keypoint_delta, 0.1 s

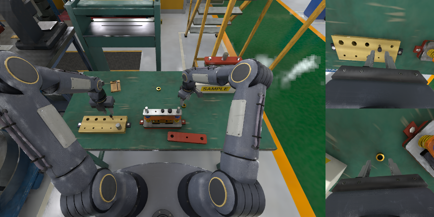R 143 706 529, 0 100 0, -71 0 -71, 51. L -308 660 416, 0 100 0, 100 0 0, 29. Base. Head 0 56. Camera 766, 0 83 56, 100 0 0

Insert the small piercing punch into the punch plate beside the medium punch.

R500500500 L499504500499500500499499500 B500500500
